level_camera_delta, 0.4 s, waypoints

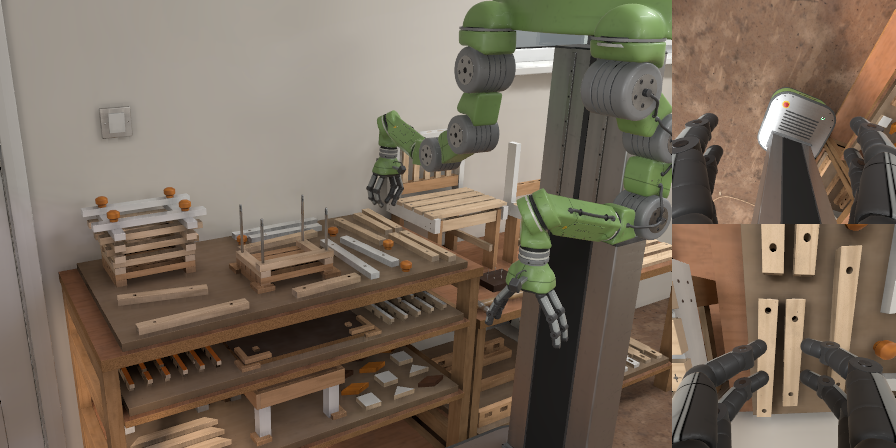R 163 655 2124, -5 100 -4, -84 -7 -54, 33, tips 18 -24 146, 18 25 146, -18 24 147, -18 -25 147. L 399 660 1258, 0 100 0, -77 0 64, 126, tips 18 74 147, 18 -74 147, -18 -74 147, -18 74 147. Base. Camera 770, 0 33 95, 100 -1 0

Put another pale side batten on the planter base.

R517510528500511500499t500502500i500500500m500499499r500500500 L500500499500501500500 B500500500
